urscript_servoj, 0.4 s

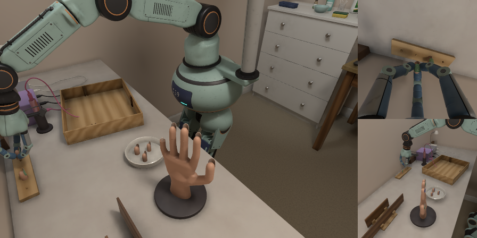R joints -3 62 52 -1 49 -73, 719 30 85, 21 0 -98, 23 97 5, 7, tips 0 -14 146, 10 7 146, -7 5 145. Torso joints 308. Base. Camera 610 724 579, -47 -66 -59, -81 58 -1
servoj([-0.0454, 1.0817, 0.9010, -0.0203, 0.8560, -1.2722])
rq_move(242)
set_thumb([0.000, -0.014, 0.146])
set_index([0.010, 0.007, 0.146])
set_middle([-0.007, 0.005, 0.145])
set_torso([0.308])
set_base([0.000, 0.000, 0.0000])

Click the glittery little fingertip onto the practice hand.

servoj([-0.1241, 0.7776, 1.3724, -0.0095, 0.5938, -1.2659])
rq_move(223)
set_thumb([0.000, 0.010, 0.132])
set_index([-0.017, -0.012, 0.124])
set_middle([0.016, -0.011, 0.126])
